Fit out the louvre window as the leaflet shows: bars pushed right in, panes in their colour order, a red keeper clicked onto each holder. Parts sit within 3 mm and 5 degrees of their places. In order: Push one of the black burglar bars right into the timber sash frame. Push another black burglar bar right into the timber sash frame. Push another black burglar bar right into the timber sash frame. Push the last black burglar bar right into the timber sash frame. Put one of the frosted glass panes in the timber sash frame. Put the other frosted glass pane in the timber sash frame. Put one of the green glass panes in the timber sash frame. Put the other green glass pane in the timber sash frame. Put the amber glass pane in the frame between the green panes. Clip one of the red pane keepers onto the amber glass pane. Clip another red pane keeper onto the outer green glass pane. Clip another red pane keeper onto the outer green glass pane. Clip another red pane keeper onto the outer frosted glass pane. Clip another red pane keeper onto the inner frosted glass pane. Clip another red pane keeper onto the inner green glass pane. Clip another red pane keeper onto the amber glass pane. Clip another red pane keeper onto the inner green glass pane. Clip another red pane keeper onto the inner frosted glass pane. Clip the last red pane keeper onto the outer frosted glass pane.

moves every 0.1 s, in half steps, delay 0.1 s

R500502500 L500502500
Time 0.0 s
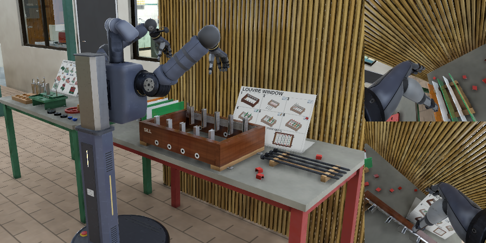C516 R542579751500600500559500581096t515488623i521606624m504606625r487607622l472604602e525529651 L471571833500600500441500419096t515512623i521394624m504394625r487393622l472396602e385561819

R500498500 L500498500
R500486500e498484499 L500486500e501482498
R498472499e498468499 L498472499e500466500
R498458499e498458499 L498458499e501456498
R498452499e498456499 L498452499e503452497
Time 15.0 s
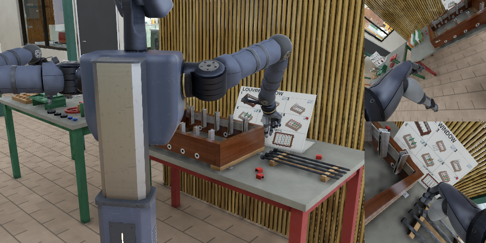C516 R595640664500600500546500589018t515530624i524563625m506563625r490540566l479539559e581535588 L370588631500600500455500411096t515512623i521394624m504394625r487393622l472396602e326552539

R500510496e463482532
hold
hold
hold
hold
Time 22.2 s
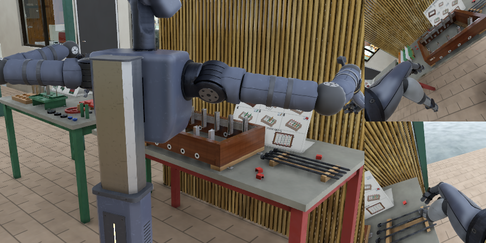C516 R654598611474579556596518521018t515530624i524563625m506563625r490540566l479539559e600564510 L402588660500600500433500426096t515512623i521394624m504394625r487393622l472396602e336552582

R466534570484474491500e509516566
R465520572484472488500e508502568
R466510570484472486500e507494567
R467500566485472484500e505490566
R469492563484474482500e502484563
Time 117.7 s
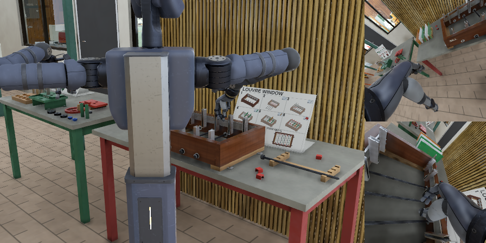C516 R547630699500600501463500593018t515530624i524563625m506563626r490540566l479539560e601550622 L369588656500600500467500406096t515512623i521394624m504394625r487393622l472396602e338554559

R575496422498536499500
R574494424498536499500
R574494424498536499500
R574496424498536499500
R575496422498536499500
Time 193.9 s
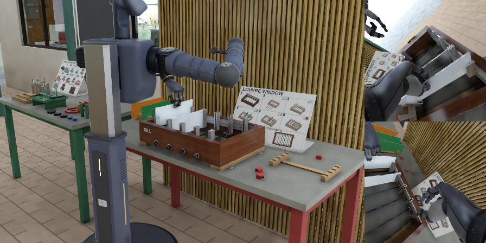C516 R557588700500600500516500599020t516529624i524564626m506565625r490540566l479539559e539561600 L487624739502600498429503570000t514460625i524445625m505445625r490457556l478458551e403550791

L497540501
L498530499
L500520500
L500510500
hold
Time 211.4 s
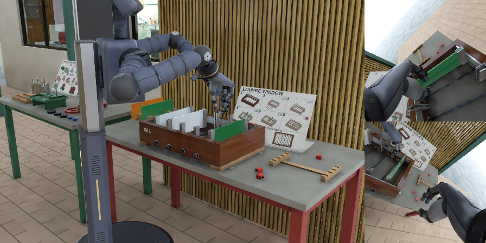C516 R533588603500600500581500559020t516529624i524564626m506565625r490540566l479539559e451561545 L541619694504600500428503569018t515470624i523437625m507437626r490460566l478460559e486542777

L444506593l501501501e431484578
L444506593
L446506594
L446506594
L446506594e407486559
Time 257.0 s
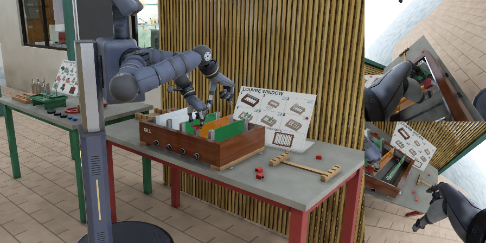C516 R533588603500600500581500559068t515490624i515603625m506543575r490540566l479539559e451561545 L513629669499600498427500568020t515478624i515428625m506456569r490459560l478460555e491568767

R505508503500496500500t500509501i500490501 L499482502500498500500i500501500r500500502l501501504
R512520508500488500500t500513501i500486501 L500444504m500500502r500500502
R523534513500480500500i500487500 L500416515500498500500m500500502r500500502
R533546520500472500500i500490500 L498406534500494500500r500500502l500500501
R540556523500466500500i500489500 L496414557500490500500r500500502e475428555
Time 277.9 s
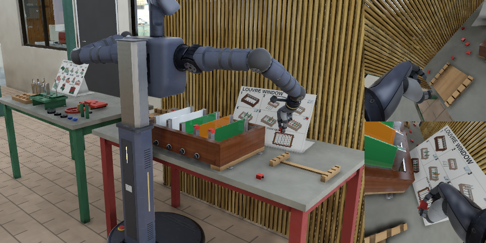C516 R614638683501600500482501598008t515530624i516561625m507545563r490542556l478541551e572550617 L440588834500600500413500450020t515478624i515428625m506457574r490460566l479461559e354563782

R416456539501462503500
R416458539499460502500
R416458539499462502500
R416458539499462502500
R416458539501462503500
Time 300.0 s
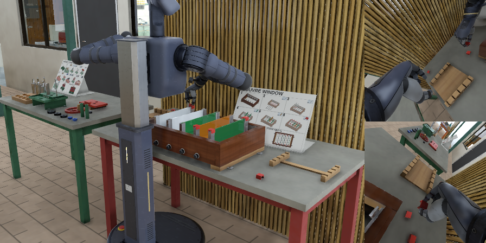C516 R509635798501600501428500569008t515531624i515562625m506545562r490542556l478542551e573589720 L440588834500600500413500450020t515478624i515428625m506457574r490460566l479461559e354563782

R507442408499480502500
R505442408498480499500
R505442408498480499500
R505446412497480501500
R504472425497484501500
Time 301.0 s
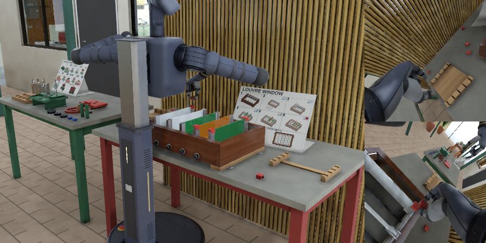C516 R512617764500600500412500548008t515531624i515562625m506545562r490542556l478542551e588580697 L440588834500600500413500450020t515478624i515428625m506457574r490460566l479461559e354563782

B500500499
B500500489
B500500472
L504502500 B500500455
B500500444
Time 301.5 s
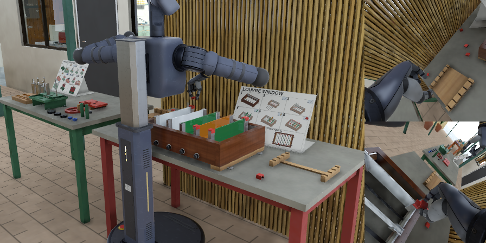C516 R515617761500600500415500553008t515531624i515562625m506545562r490542556l478542551e588580693 L447588835500600500411500455020t515478624i515428625m506457574r490460566l479461559e357563786

B500500439
R501502498 B501500443
B501500454
B500500471
hold
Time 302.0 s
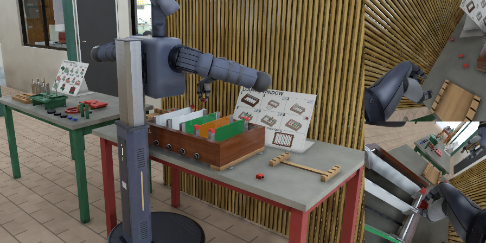C516 R526617748500600500427500569008t515531624i515562625m506545562r490542556l478542551e584580667 L475588834500600500404500473020t515478624i515428625m506457574r490460566l479461559e377562805

R497502501 L495502502
hold
L498502499
hold
R500502500
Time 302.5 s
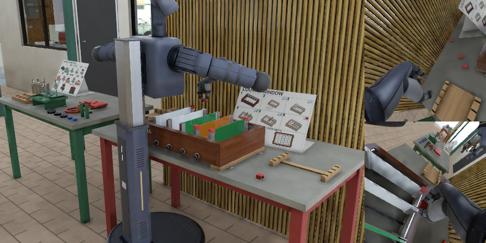C516 R526617748500600500428500569008t515531624i515562625m506545562r490542556l478542551e584580665 L475588834500600500404500474020t515478624i515428625m506457574r490460566l479461559e378562807

L500502500
hold
hold
hold
R500524500
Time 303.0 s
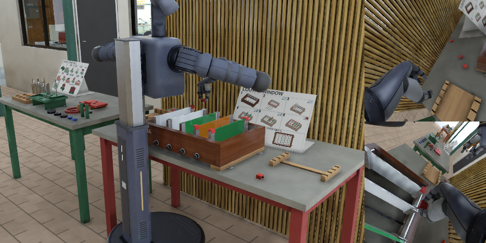C516 R526617748500600500428500569008t515531624i515562625m506545562r490542556l478542551e584580665 L475588834500600500404500474020t515478624i515428625m506457574r490460566l479461559e378563807

R498544499
R499546497499500502500
R501538498
R500530500
R500524500
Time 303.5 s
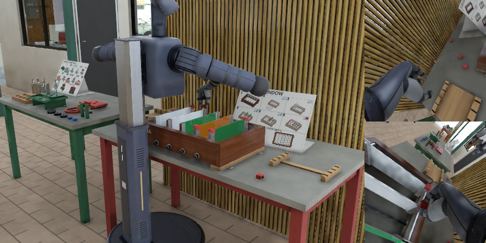C516 R526626748499600499428500569008t515531624i515562625m506545562r490542556l478542551e582584663 L475588834500600500404500474020t515478624i515428625m506457574r490460566l479461559e378562807

R500524500
R500524500
R500524500
R500528500
hold
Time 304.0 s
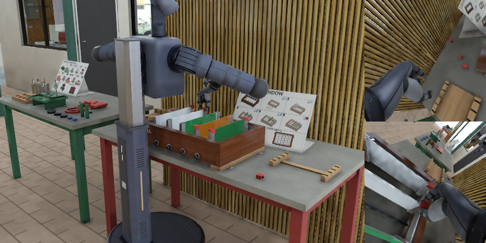C516 R526630748499600501428499569008t515530624i515561625m506545562r490542556l478542551e581586663 L475588834500600500404500474020t515478624i515428625m506457574r490460566l479461559e378562807

R501522498
R501508498
R501494498
R501494498
hold
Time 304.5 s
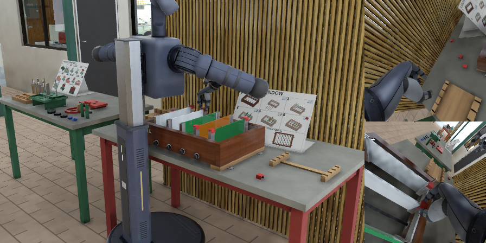C516 R526630748499600499428500569008t515530624i515561625m506545562r490542556l478542551e581586663 L475588835500600500404500474020t515478624i515428625m506457574r490460566l479461559e378563806

R501494498
hold
R500496500
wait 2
Rt502519494i503482493
Rt500499500i500499500
Rt500499500i500501500
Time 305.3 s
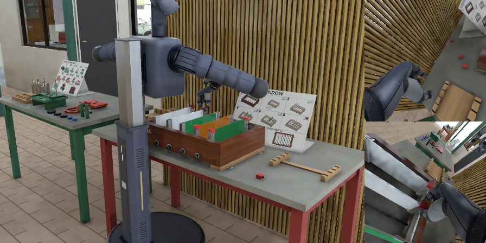C516 R526630748499600500428500569009t515530624i515562625m506545562r490542556l478542551e581586663 L475588834500600500404500474020t515478624i515428625m506457574r490460566l479461559e378563807

Rt500498500i500502500
Rt500497500i500503500
Rt500493500i500507500m500500502r500499502l500499501
Rt500494500i500507500m500497504r500498506l501497503
Rt500497500i500504500m500499508r500499505l500499504
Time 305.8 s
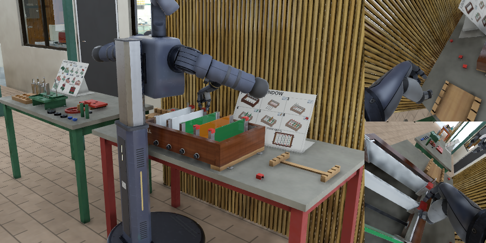C516 R526629748499600500428500569018t515523624i515568625m506545563r490541557l478541551e581586663 L475588834500600500404500474020t515478624i515428625m506457574r490460566l479461559e378562807

Rm500499507l501499503
Rm500500506r500500502l501499505
R506486496500502500500m500500502r500500502 L500512509500502500500t501501500i500499500
R515456487500508500500m500500502r500500502l500500504 L503532523500508500500
R534444474500516500500m500501502r500500502l500500502 L506554540500512500500t500501500
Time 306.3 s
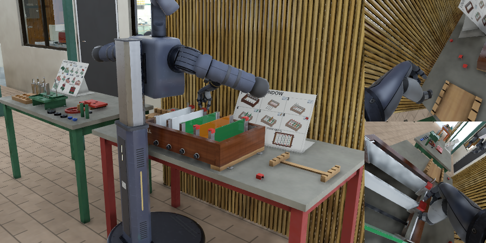C516 R526628748499600500428500569020t515522624i515571625m507543572r490541562l479539557e582585663 L475589835500600500403500474020t515478624i515428625m506457574r490460566l479461559e378562807

R556456455500526500500r500500502 L507572556500516500500
R572466443500534500500r500500502 L507582565500520500500
R577470438500538500500e490458397 L509584566501522498500
R574470439498538499500e485454403 L508586568503520499500
R572470439498536499500 L506586569502520501500
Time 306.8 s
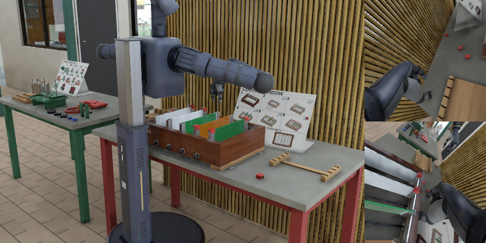C516 R544614734500600500451500587020t515522624i515571625m507544574r490541565l478539559e582576642 L477610852500600499400500492022t515479624i515427625m506457574r490460566l479461559e383560813

R569468437500536500500 L506586569500520500500
R566470433499536502500 L508586568501522498500
R563470430499536502500 L508586568503522499500
R559470428498538499500 L508586570503520499500
R554470426498538499500 L507586571503520499500
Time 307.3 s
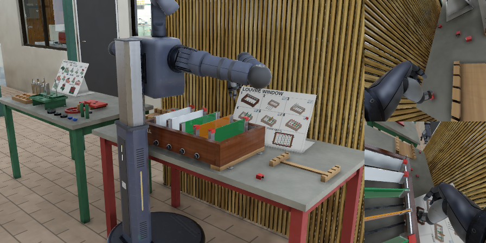C516 R562605716499600500484499599020t515522624i515571625m507544574r490541565l478539559e572566616 L479633870500600499401500512022t515479624i515427625m506457574r490460566l479461559e399557826

R550470424500536500500 L507586571502522501500
R548470421500536500500 L508584559502518501500e598540532
R545470417498536499500 L506580540503512499500e570558515
R540470413498536499500 L500562520e540548505
R536470411500536500500 L498528508
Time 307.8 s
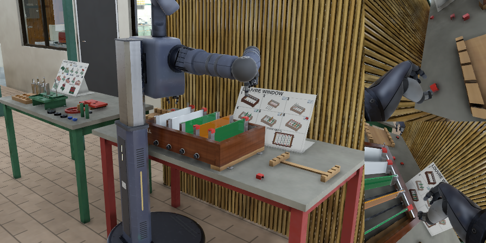C516 R575596695500600500519500598020t515522624i515571625m507544574r490541565l478539559e554555596 L481655885500600500404500527022t515479624i515427625m506457574r490460566l479461559e425565837

R534470408500538500500
R532468407498538499500e416478463 L499498502500500500500
R530470406498536499500e419486471
R530470406500536500500
R526484415499532502500
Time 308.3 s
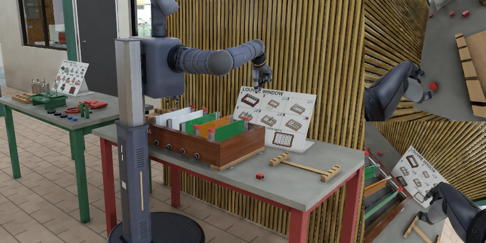C516 R584588670500600500551500586020t515522624i515571625m507544574r490541565l479539559e530547584 L481656885500600500404500527022t515479624i515427625m506457574r490460566l479461559e427568837

R519508434500526500500
R512522459498516499500
R506514483
hold
R500502500500500500500
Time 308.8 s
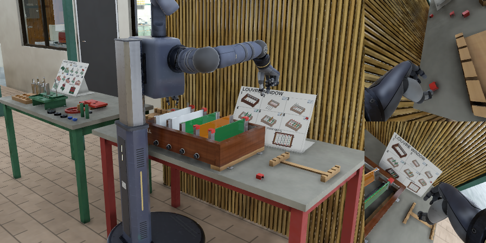C516 R588588657500600500565500576020t515522624i515571625m507544574r490541565l479539559e518544581 L481656885500600500404500527022t515479624i515427625m506457574r490460566l479461559e427568837

hold
R500502500
L500506500
L500522500
L502538501502498501500
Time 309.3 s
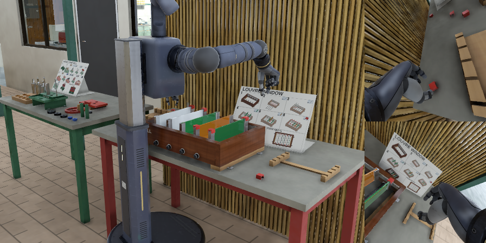C516 R588588657500600500565500576020t515522624i515571625m507544574r490541565l479539559e518544581 L480657885500600500404500527022t515479624i515427625m506457574r490460566l479461559e427568837

L501540503
L499532502e506524496
L500528500e504524495
L498528499
L500518500
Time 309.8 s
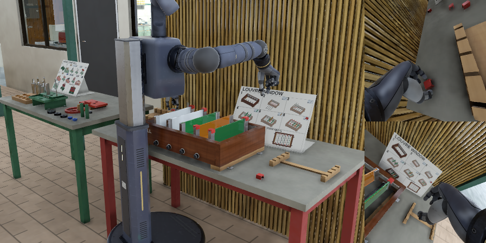C516 R588588658500600500565500576020t515522624i515571625m507544574r490541565l479539559e518544581 L480666886500600500403500526022t515479624i515427625m506457574r490460566l479461559e430575836

hold
hold
Lt500496500i500504500
hold
Lt500496500i500504500
Lt500497500i500504500
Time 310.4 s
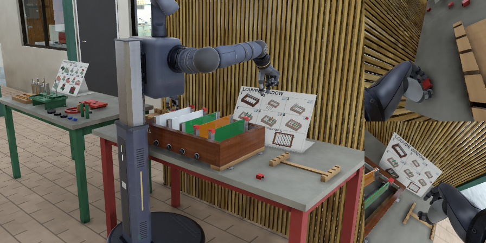C516 R588588658500600500565500576020t515522624i515571625m507544574r490541565l479539559e518544581 L481667886500600501403500526017t515476624i515430625m506457574r490460566l479461559e431576836

Lt500497500i500504500
Lt500497500i500505500
Lt500497500i500505500
Lt500497500i500505500
Lt499500500i500501500
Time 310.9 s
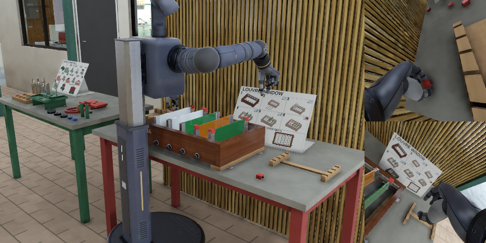C516 R588588658500600500565500576020t515522624i515571625m507544574r490541565l479539559e518544581 L481667886500600501403500526011t515472624i515436626m507457574r490460566l479461559e431576836

Lt501487496i502513495m500500498r500500499l500499499
Lt503474490i505526489m500500497r500500497l501500497
Lt504465485i506533484m500500497l501499497
Lm500500497r500500497
Lm500500497r500500497l501500498
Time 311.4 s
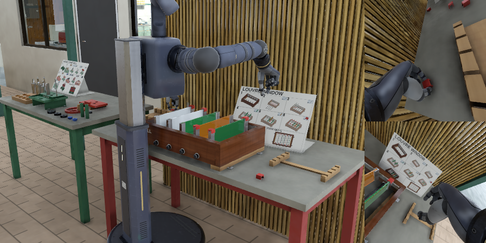C516 R588588658500600500565500576020t515522624i515571625m507544574r490541565l479539559e518544581 L481667886500600501403500526007t515470624i515438625m507456572r490460563l479461557e431576836

Li506532483m500500497l500500498
Lm500500497r500500497l500500498
hold
L501498498t505466485i506532484m500500497r500499497l500499498
L507476481500502500500
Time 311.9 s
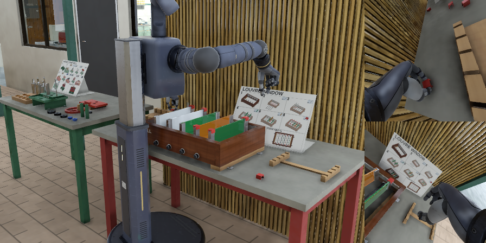C516 R588588658500600500565500576020t515522624i515571625m507544574r490541565l479539559e518544581 L481667886500600501403499526007t514470624i516439625m507456567r491460559l479460554e431576836

L514454460500504500500m500500497l500499498e438456496
L526452433500506500500r499499499e430456490
L536462413500508500500
L541470400498510499500t506466485m500499498r499499499l500499499
L542472398498510499500
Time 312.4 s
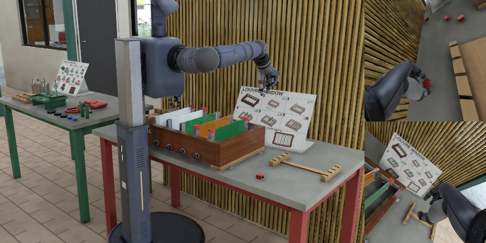C516 R588588658500600500565500576020t515522624i515571625m507544574r490541565l479539559e518544581 L485658875499600501404499529007t514470624i515439625m507456564r490459557l478459552e419567835

L541474398498510499500
L541474398498510499500r500498499
L541472398498510499500
L540472399500510500500
L541474400500510500500
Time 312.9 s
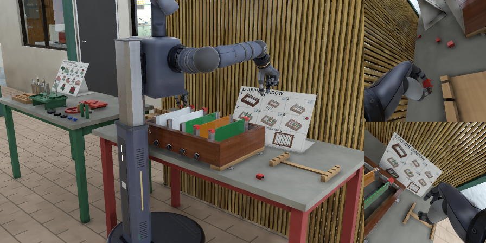C516 R588588658500600500565500576020t515522624i515571625m507544574r490541565l479539559e518544581 L497649845500600501408499539008t516470624i515439625m507455562r490457556l478458551e412562833

L542474398498510499500
L541474398498508499500
L540472399498508499500e526498510
L540472399498510499500
L540472399500510500500
